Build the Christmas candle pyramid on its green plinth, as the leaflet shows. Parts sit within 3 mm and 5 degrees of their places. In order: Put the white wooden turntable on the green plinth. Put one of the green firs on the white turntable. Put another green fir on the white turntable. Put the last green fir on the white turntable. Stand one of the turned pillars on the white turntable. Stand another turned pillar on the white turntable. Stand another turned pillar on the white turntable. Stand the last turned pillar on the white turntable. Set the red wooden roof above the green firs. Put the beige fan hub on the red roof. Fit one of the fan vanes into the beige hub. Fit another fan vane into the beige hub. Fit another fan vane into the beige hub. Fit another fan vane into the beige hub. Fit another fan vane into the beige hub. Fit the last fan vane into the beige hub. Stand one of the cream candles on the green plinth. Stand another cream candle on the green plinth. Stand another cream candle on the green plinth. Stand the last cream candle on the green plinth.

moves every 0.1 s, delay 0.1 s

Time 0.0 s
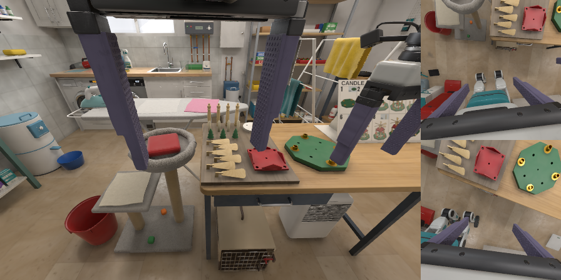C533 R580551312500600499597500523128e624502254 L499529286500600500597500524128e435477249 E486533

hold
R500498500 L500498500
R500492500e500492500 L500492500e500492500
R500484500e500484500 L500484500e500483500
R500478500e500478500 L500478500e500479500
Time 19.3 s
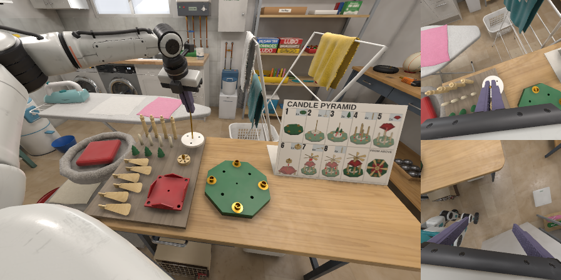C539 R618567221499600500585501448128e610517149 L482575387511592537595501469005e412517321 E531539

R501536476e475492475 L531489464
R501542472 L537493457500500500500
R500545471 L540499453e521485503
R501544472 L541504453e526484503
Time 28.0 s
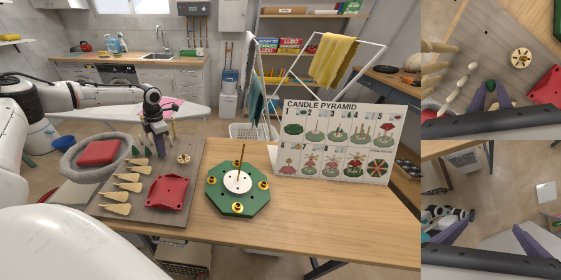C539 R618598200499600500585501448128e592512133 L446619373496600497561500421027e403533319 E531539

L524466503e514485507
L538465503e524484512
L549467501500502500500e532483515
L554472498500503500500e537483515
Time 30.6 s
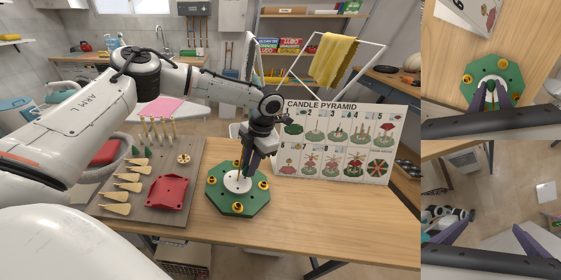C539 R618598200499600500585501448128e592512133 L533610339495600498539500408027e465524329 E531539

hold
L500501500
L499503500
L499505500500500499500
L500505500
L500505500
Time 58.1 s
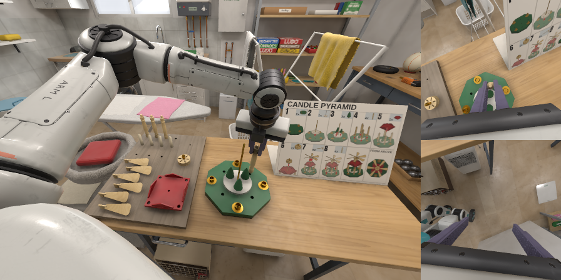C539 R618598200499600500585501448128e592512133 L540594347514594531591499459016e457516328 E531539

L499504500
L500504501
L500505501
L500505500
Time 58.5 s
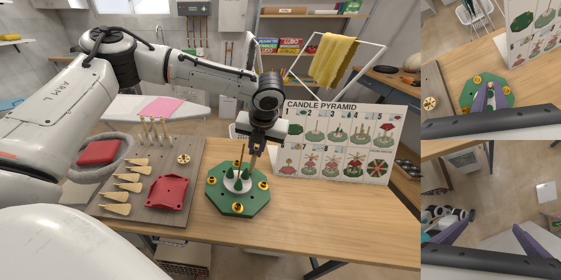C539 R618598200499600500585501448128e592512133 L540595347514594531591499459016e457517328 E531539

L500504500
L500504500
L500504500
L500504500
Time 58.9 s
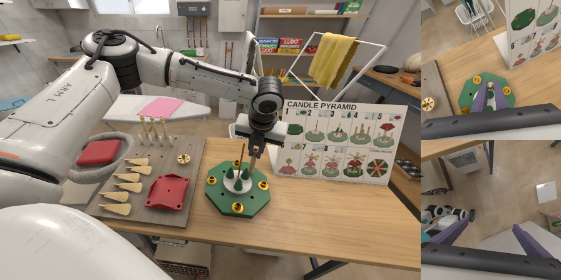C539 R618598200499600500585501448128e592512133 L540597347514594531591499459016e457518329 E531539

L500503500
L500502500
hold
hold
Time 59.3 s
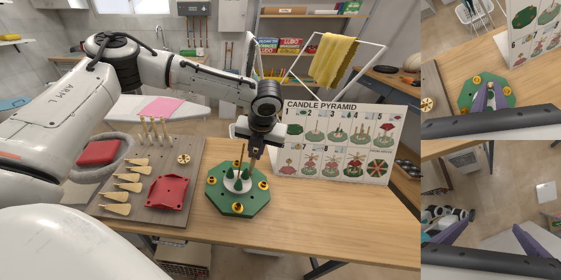C539 R618598200499600500585501448128e592512133 L540598347514594531591499459016e457518329 E531539

hold
hold
L500501499
hold
L500501499500500500500
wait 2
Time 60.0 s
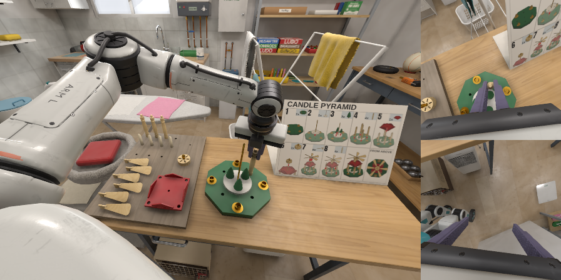C539 R618598200499600500585501448128e592512133 L540598347514594531591500459016e457518329 E531539

L500501500499500500514
hold
hold
L500501499500500500500
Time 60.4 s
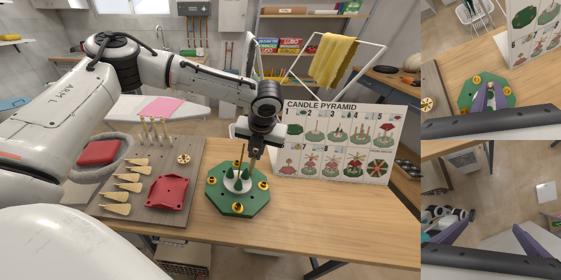C539 R618598200499600500585501448128e592512133 L540598347514594531591500459016e457518329 E531539

hold
hold
hold
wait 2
L499491497
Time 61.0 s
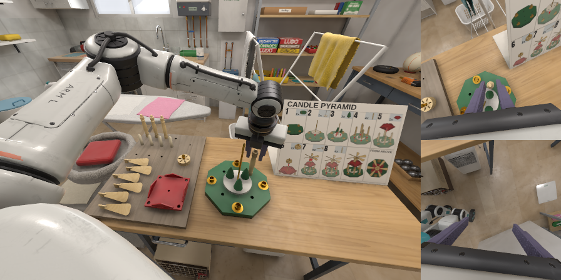C539 R618598200499600500585501448128e592512133 L540599347514594531591500459030e457518329 E531539

L497482494
L496477492
L496476492
L493477496e492486496
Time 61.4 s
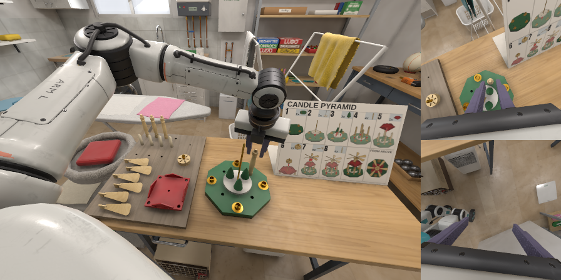C539 R618598200499600500585501448128e592512133 L539591344515594531591499459030e455515328 E531539

L488478502
L476477514
L464478525
L455483532
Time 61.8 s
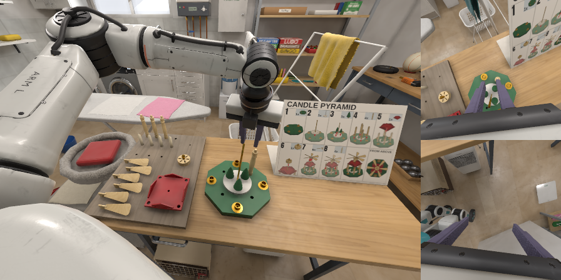C539 R618599200499600500585501448128e592512133 L530581348515594531591499459030e448511327 E531539

L451487535e454505496
L449491536e456505493
L448495536
L448499536
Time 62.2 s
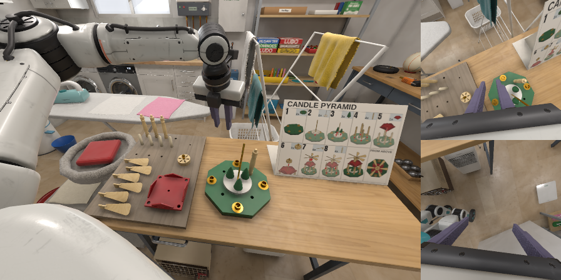C539 R618598200499600500585501448128e592512133 L509575363515594531591499459030e428513325 E531539

L447501535
L447503534e469513490
L447505534e472511489
L447508533e475512489
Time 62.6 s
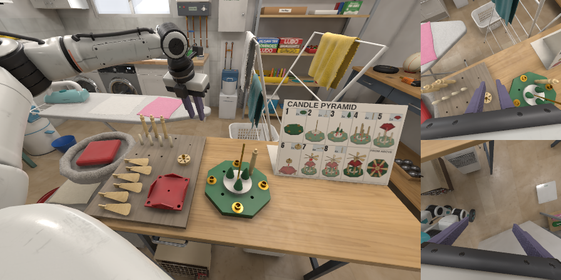C539 R618598200499600500585501448128e592512133 L485576378515594531591499459030e412520321 E531539

L446510532
L446512531
L447513531
L449515529
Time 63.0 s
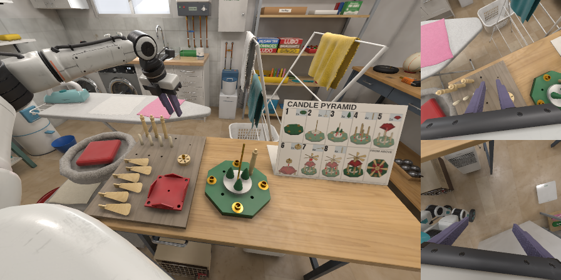C539 R618598200499600500585501448128e592512133 L462581392515594530591499459030e402526317 E531539

L453515525501500501500
L464513519e495503496
L477509513
L489503506
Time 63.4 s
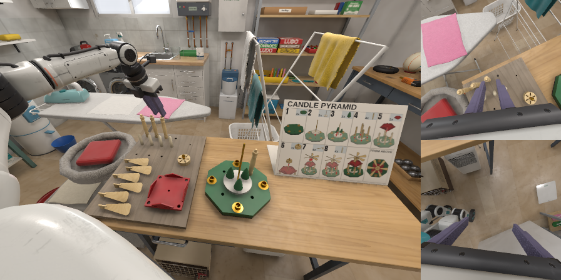C539 R618598200499600500585501448128e592512133 L443587402515594531591499459030e399529315 E531539

hold
L500500500
hold
hold
hold
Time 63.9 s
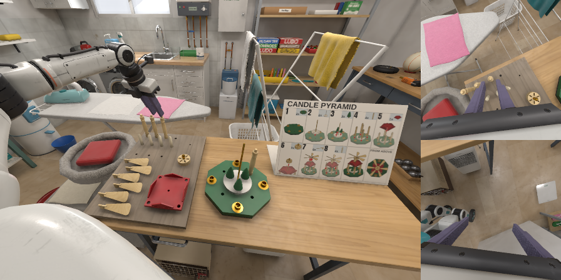C539 R618598200499600500585501448128e592512133 L442587403514594531591500459030e398529315 E531539

L501508503
L502516506
L503522507
L503523507
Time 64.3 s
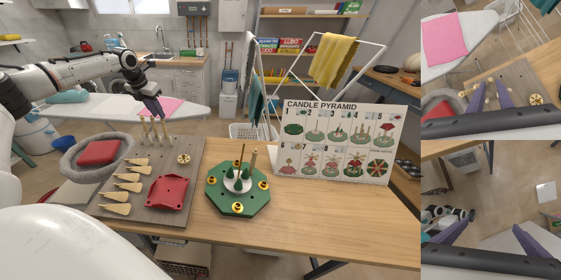C539 R618598200499600500585501448128e592512133 L442592405514594531591500459030e399530316 E531539

L503520506
L503516506
L501510504
L500503501
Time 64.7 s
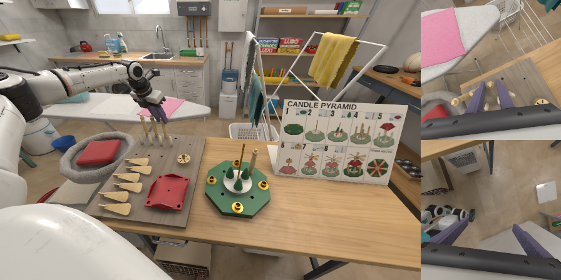C539 R618598200499600500585501448128e592512133 L443600407514594531591500459030e402532318 E531539

hold
L500499500500500500469
L500500500
hold
hold
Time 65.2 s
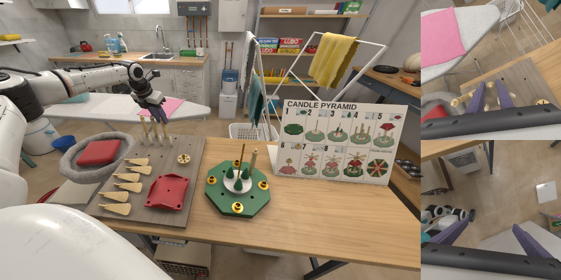C539 R618598200499600500585501448128e592512133 L443600407514594531591500459030e402532318 E531539

hold
hold
hold
hold
L500491500
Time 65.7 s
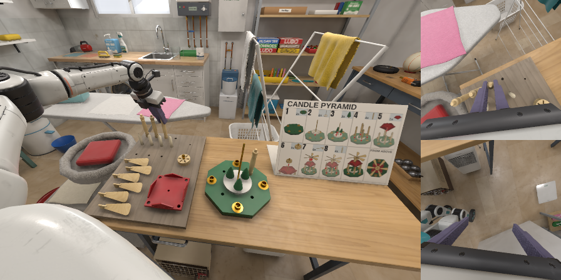C539 R618598200499600500585501448128e592512133 L443600407514594531591500459016e402532318 E531539

L501480499
L503467493
L506459485e493488493
L511457474e489489490
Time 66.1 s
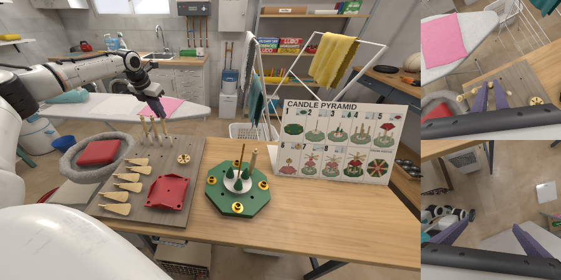C539 R618598200499600500585501448128e592512133 L444590405514594531591500459016e401530317 E531539

L517460464499501500500e487493488
L523466457499502500500e488496489
L526471454499503500500e491496491
L530476452499503500500
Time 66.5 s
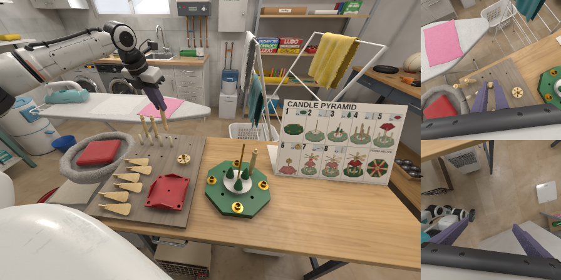C539 R618598200499600500585501448128e592512133 L452573389514594532591500458016e396527312 E531539

L533480452499503500500
L536483453498503500500
L538486453498503499500
L540489454499503499500
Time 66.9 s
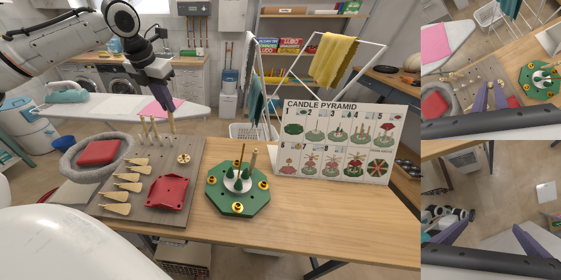C539 R618598200499600500585501448128e592512133 L467564369515594531589501454016e395525311 E531539

L542491455499503500500e516481508
L546494457499504500500e522477510
L548497459499504500500e528477512
L548500461499503499500e532478512
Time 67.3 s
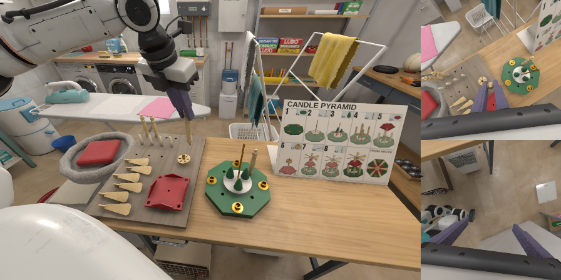C539 R618598200499600500585501448128e592512133 L486561350517594530587501450016e402517314 E531539

L550503463499503499500e536477512
L551507466499504499500e542480512
L552511468499504499500e546483511
L552517472499503499500e550486509
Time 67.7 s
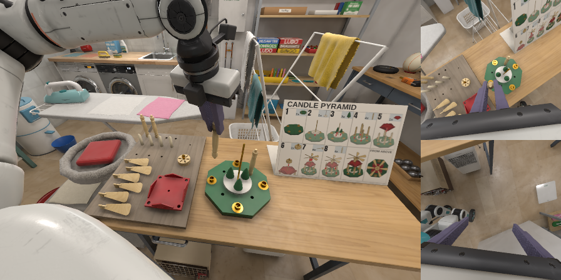C539 R618598200499600500585501448128e592512133 L507563334518594529584501446016e418507320 E531539

L551523476499503499500e552491508
L548532480e550499508
L543539485500502499500e546506507
L533545490500502499500e537514507
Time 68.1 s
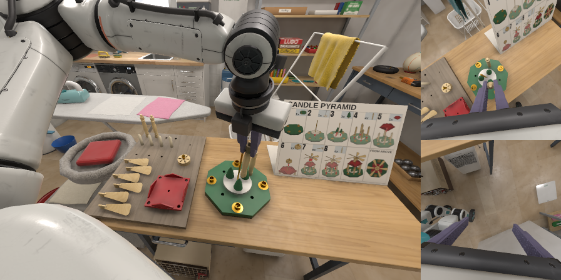C539 R618599200499600500585501448128e592512133 L529574324519594528583500444016e441503323 E531539

L522546494500502499500e527517507
L511538497
L504527499
L501514500
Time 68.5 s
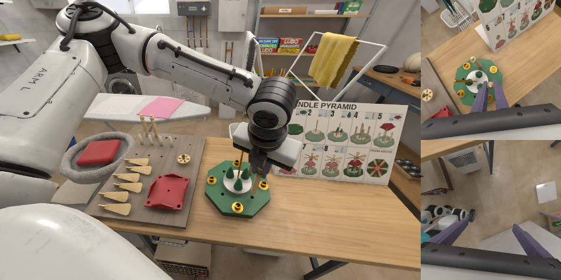C539 R618598200499600500585501448128e592512133 L537591322520594528581500442016e454509326 E531539

hold
L500501500
hold
hold
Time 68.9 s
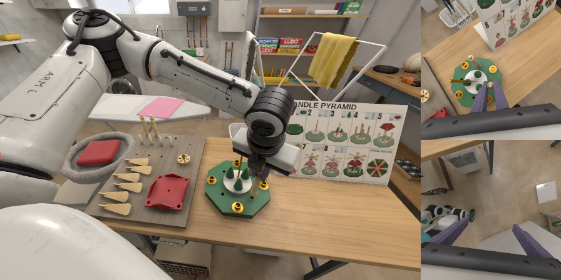C539 R618598200499600500585501448128e592512133 L537594322520594528581500442016e455511327 E531539

L500501500
L500503500
L500505500
L500505500
L500504500
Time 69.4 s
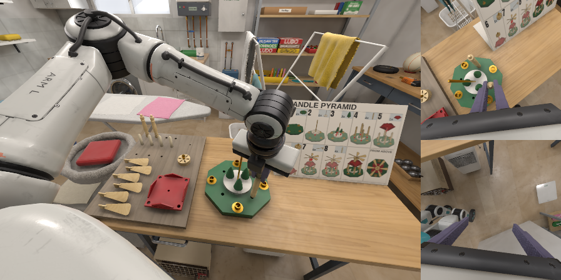C539 R618598200499600500585501448128e592512133 L537595322520594528581500442016e455512327 E531539

L500504500
L500505500
L500505500
L500504500
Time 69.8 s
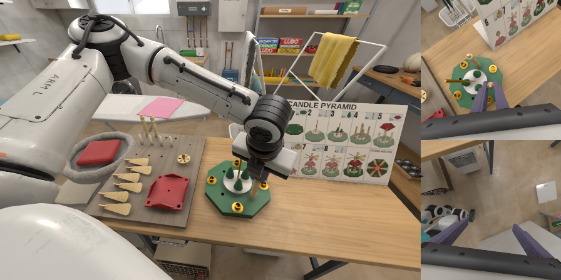C539 R618598200499600500585501448128e592512133 L537597322520594528581500442016e456513327 E531539

L500504500
hold
hold
L500501500500500500514
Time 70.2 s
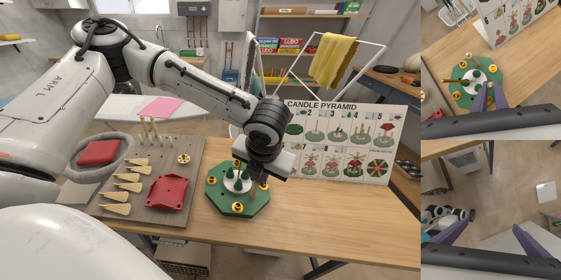C539 R618598200499600500585501448128e592512133 L537599322520594528581500442016e456513327 E531539

hold
hold
hold
hold
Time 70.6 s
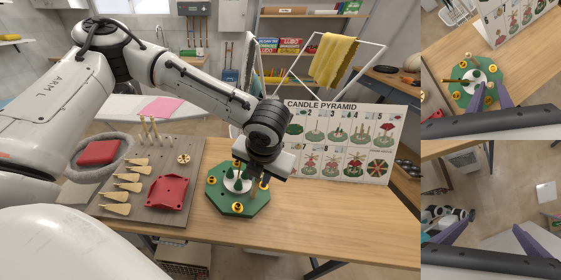C539 R618598200499600500585501448128e592512133 L537599322520594528581500442030e456513327 E531539

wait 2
L498491498
L496483495
L495478493
L495477493e493486495
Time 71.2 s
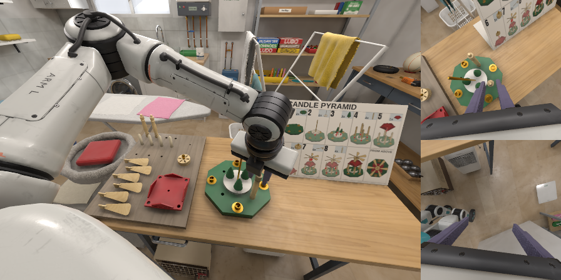C539 R618598200499600500585501448128e592512133 L536594320520594528581500442030e455512327 E531539

L493478496e490486495
L488479500
L476480510
L465481521
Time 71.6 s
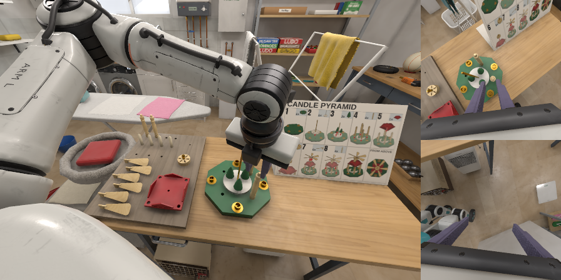C539 R618598200499600500585501448128e591512133 L531584320520594528581500442030e449507325 E531539

L457484529500499500500
L453489534500498500500e445511494
L452493536500497501500e447513491
L452495538500496501500e452516489
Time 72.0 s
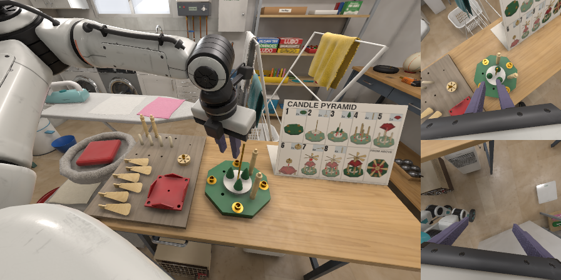C539 R618598200499600500585501448128e592512133 L512578333520594528582499443030e427510324 E531539

L452497539500496501500e456519487
L452499539500496501500e461520486
L453500539500496501500e465520485
L454501540501496501500e471520486
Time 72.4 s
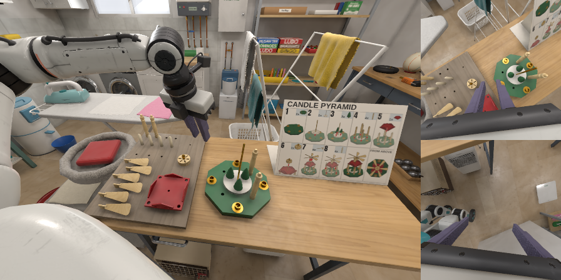C539 R618598200499600500585501448128e592512133 L491577350518594529585499448030e407518318 E531539

L454503540501496501500e475518486
L453505540500496501500e480514487
L454506540500496500500
L455507541501496500500
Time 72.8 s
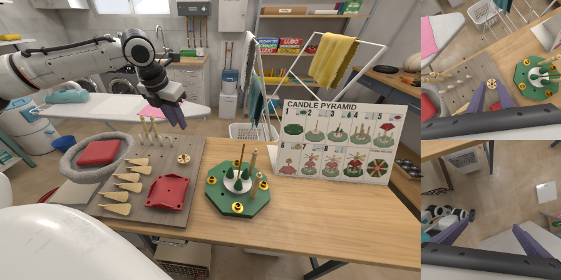C539 R618598200499600500585501448128e592512133 L470578367517594529588499453030e395526312 E531539

L455508541501496501500
L455508541501496501500
L455509541501497501500
L456510541501497501500
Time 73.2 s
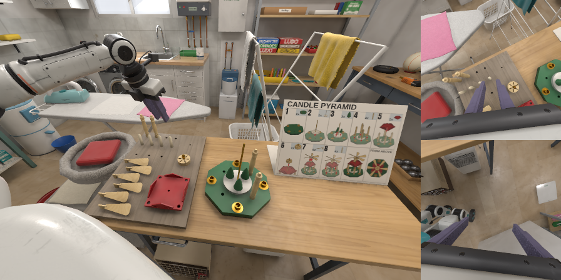C539 R618598200499600500585501448128e592512133 L450582385515594530590499457030e391531309 E531539

L459510539e505497504
L463510536501499500500
L473507528
L482506518
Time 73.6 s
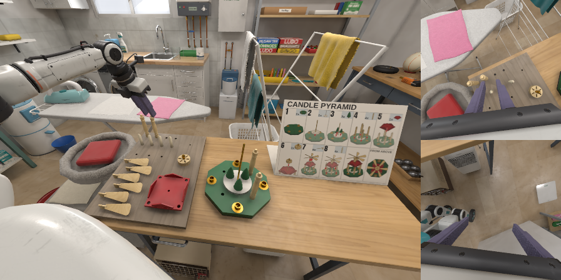C539 R618598200499600500585501448128e592512133 L432587401515594530591499459030e394531311 E531539

L492502510
hold
hold
hold
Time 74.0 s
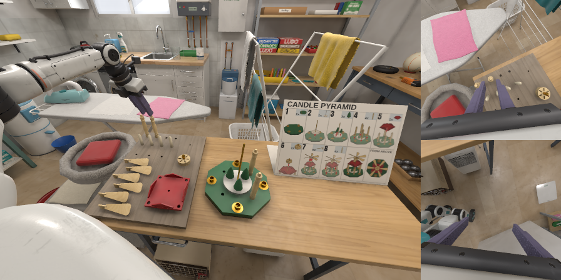C539 R618598200499600500585501448128e592512133 L429588405514594531591500459030e396530313 E531539

L502508503
L503516505
L503521507
L503522508
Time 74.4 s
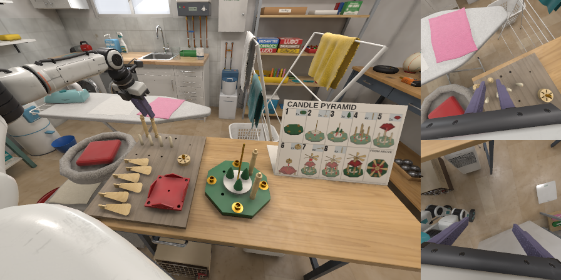C539 R618598200499600500585501448128e592512133 L430592406514594531591500459030e396531313 E531539

L503520507
L503517505
L502509503
hold
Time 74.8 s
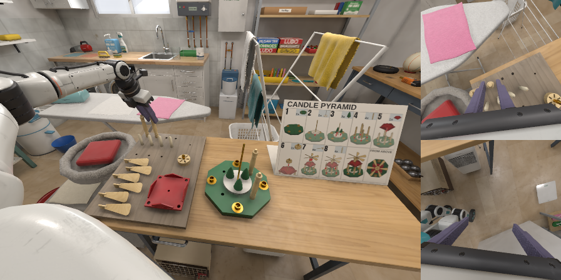C539 R618598200499600500585501448128e592512133 L431601409514594531591500459030e399533316 E531539

L500500500
L500500500500500500469
hold
hold
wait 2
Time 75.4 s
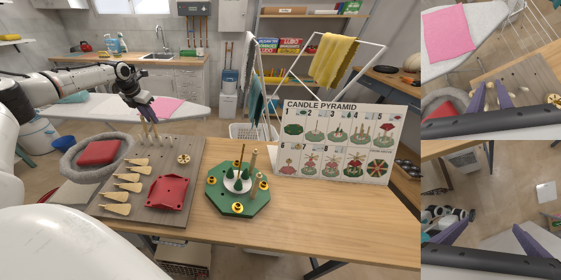C539 R618598200499600500585501448128e592512133 L431601409514594531591500459018e399533316 E531539

hold
hold
hold
L500491500
L503482499
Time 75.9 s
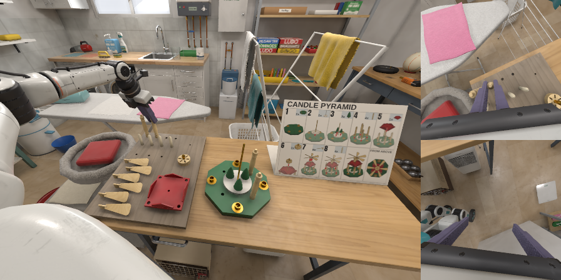C539 R618598200499600500585501448128e592512133 L431600409514594531591500459016e399533316 E531539

L512476497e502491500
L524474494500501500500e504488501
L537475488500503500500e505488502
L548477482500503500500
